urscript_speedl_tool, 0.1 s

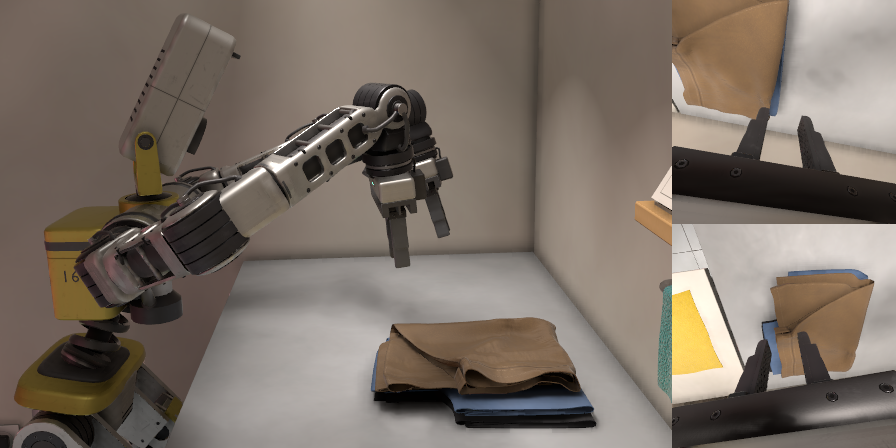R 77 327 1114, 10 99 7, -9 -6 99, 32. L 168 358 1366, 29 95 -13, 14 9 99, 34. Base. Camera 1350, -1 24 97, 100 4 0

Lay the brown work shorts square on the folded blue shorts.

speedl(in_tool([0.000, 0.000, 0.000, 0.00, 0.00, 0.00]), a=5) # right
rq_move(182) # right
speedl(in_tool([0.083, -0.023, -0.072, -0.03, 0.17, 0.12]), a=5) # left
rq_move(176) # left
set_base([0.000, 0.000, 0.00])
